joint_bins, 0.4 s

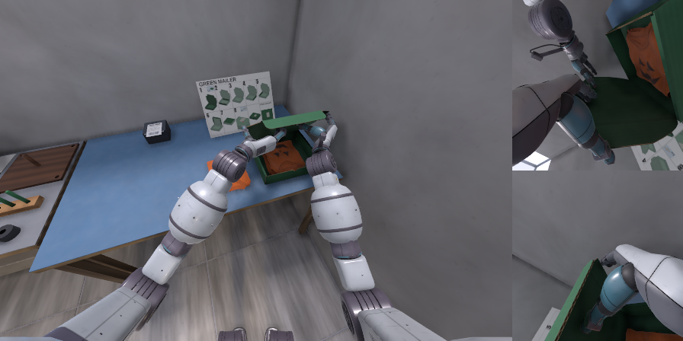R joints 32 12 -8 106 -32 -35 131, 839 -248 1018, 91 40 -2, 40 -92 -1, 119, tips 22 -14 151, 30 140 149, 6 152 151. L joints 38 16 -30 114 17 -30 -84, 765 -24 1029, 100 3 0, -3 100 1, 119, tips 21 16 151, 30 -130 154, 6 -130 154. Torso joints 494. Base. Head 0 50. Camera 184 0 1456, 64 0 -77, 0 -100 0

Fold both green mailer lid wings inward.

128 128 128 128 128 128 128 255 128 128 128 128 128 128 128 128 128 128 128 128 128 128 128 128 237 128 128 128 128 128 128 128 128 128 128 128 128 128 128 128
